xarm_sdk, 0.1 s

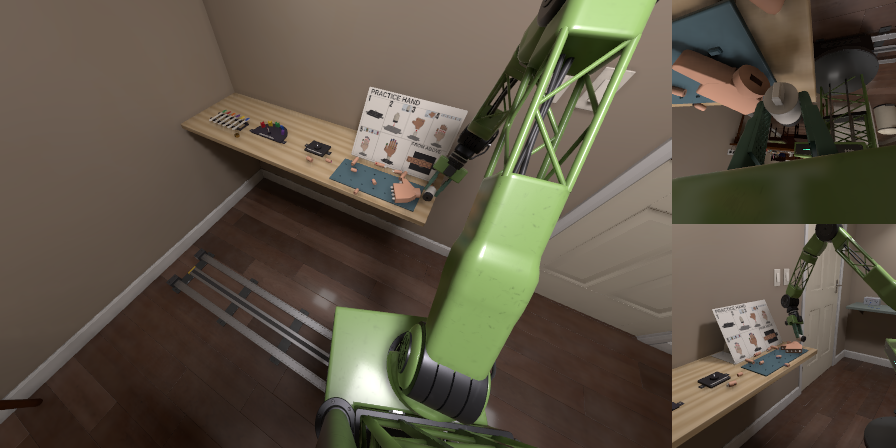R 676 -98 59, -36 41 -84, -43 -87 -25, 36. Base. Camera 12 203 725, 57 7 -82, 12 -99 0
arm.set_servo_cartesian([676.2, -98.2, 58.9, -163.5, 29.1, -18.0])
arm.set_gripper_position(295)
base.move(0.0, 0.0, 0.0)

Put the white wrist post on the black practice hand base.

arm.set_servo_cartesian([677.2, -69.9, 99.1, -159.3, 23.6, -11.1])
arm.set_gripper_position(2)
